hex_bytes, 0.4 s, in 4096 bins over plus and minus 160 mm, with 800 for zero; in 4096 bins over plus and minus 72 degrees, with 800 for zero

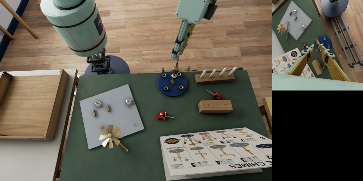R 126 532 416, -18 97 -19, 56 26 79, 34. Camera 1602, -9 91 41, 100 10 0

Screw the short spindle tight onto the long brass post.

79081D96970E80997DCE8
